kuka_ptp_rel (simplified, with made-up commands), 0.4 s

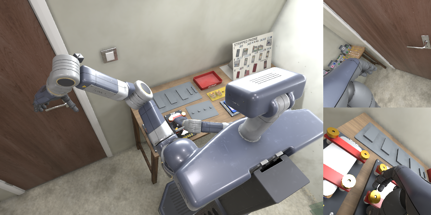R joints 19 23 -84 109 -12 -98 67, 370 11 912, 0 0 -100, 100 -4 0, 38, tips 15 20 124, 24 73 125, 7 74 125, -10 40 66, -22 39 58. L joints 10 107 44 73 -73 -107 -26, 423 528 1367, 0 0 -100, -59 -80 0, 96, tips 15 12 123, 21 -106 124, 4 -106 125, -13 -107 122, -28 -104 102. Torso joints 658. Base. Camera -95 392 1919, 53 -29 -80, -44 -90 4

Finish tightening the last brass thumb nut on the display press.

R: PTP_REL {A1 3.58, A2 3.26, A3 0.64, A4 4.02, A5 7.18, A6 2.80, A7 -9.93}
R: GRIP(38.5)
